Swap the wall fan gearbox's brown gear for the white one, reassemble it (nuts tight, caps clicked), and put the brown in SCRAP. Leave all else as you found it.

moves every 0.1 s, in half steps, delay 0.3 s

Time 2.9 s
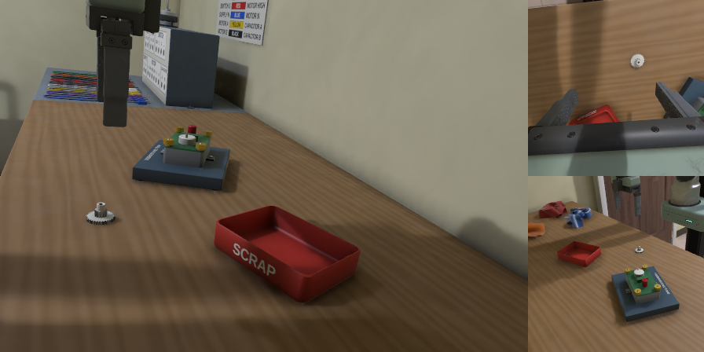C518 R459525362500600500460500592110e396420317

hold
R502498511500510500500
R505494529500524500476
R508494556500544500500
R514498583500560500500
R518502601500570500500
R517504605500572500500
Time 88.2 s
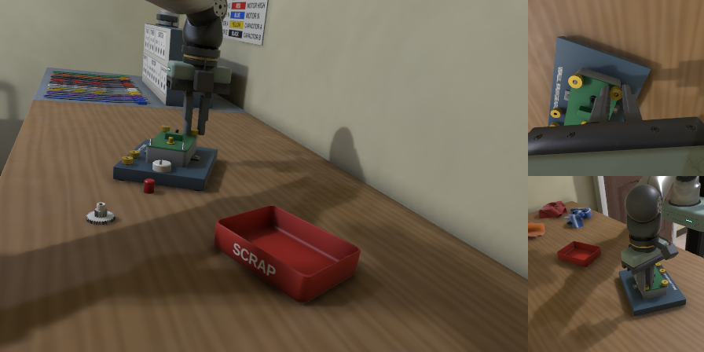C518 R471549448500600500587500549016e416482376

R500500500500386500500
R500500500500384500500
R500500500500384500500
R500500500500384500500
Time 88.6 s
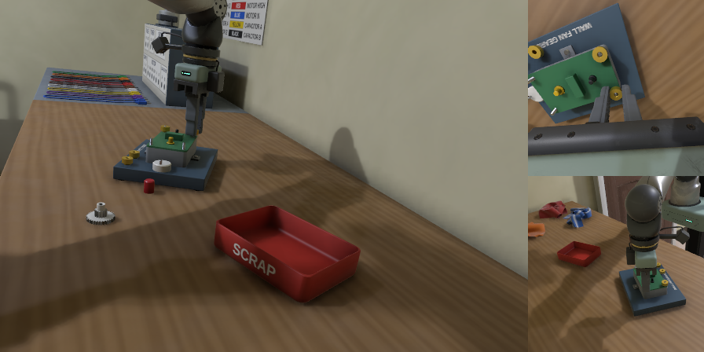C518 R471549448500600500516500599016e418482375

R502500501500384500500
R500502500500384500500
R500502500500384500500
R500502500500384500500
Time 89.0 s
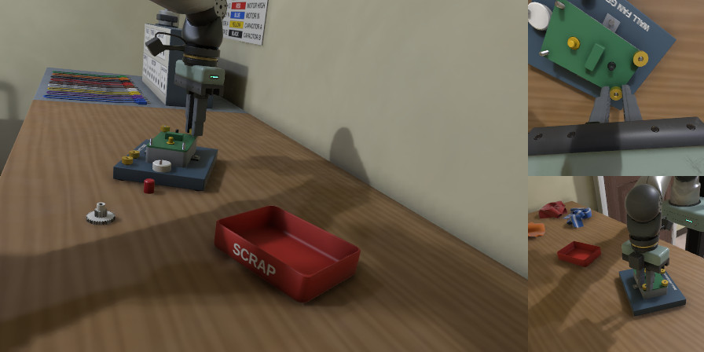C518 R471549448500600500432500574016e419482373

R500502500500386500500
R500502500500386500500
R500502500500384500500
R500502500500384500500
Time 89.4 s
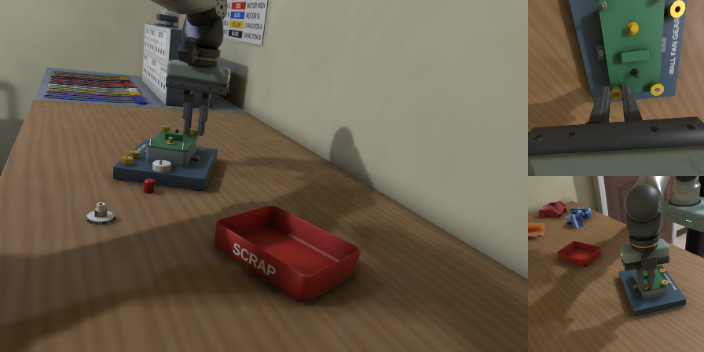C518 R471549448500600500400500493016e421482372

R500502500500384500500
R500502500500384500500
R500502500500384500500
R500502500500404500511
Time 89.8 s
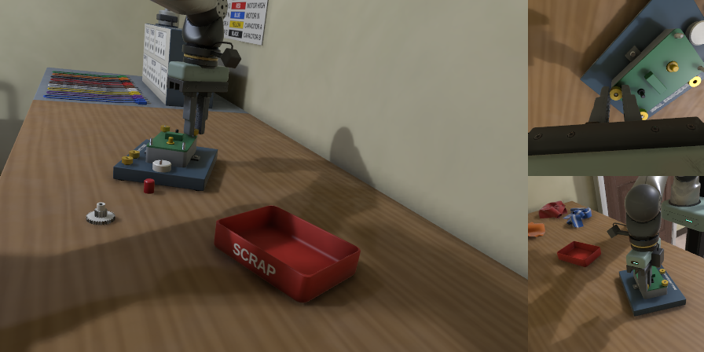C518 R471549448500600500434500425016e423483371

R500502500500450500500
R500502500500486500500
hold
R500498500500520500500
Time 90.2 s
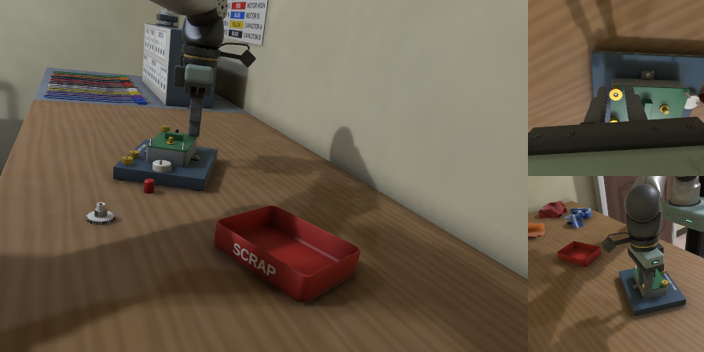C518 R471549448500600500516500401027e424483371

R500498500500564500500
R499500502500602500500
R500500500500614500500
R500500500500614500500
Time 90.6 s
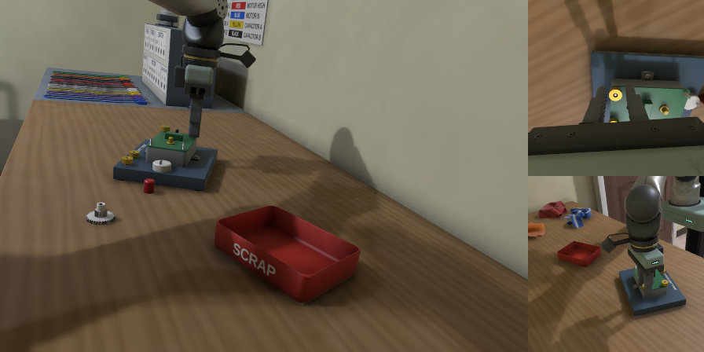C518 R471549447500600500505500400027e424483371

R500498500500616500500
R500500500500616500500
R500500500500616500500
R500500500500616500500
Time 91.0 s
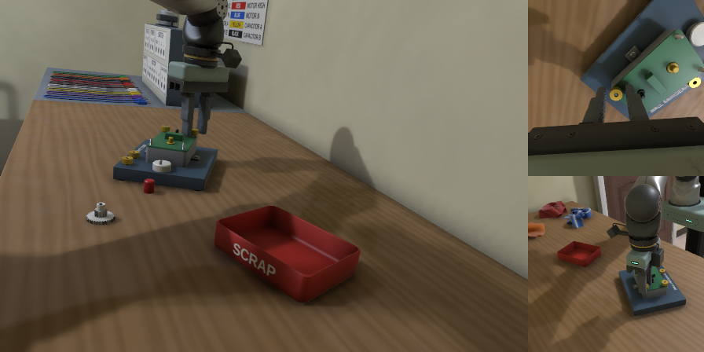C518 R471549448500600500427500432027e423483372

R500500500500616500500
R500500500500616500500
R500500500500614500500
R500500500500614500500
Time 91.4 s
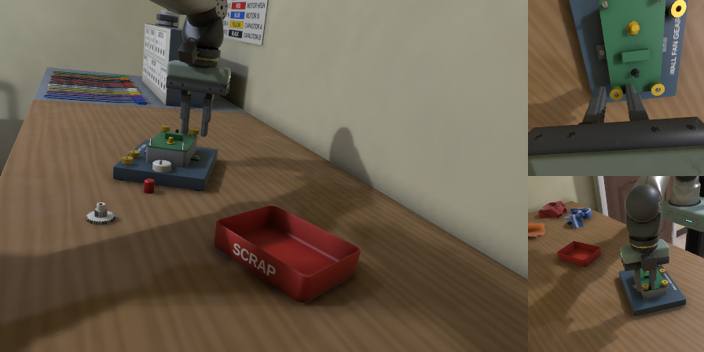C518 R471549448500600500401500515027e421482373

R498500499500616500500
R498500499500616500500
R500500500500616500500
R502500501500616500500
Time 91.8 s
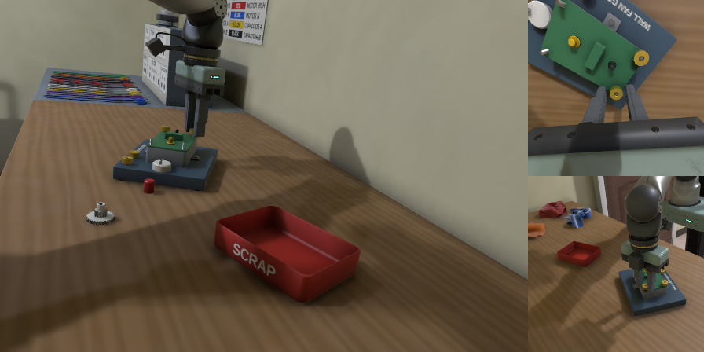C518 R471549448500600500450500587027e419482374

R500500500500614500500
R500500500500614500500
R500500500500616500500
R500502500500616500500
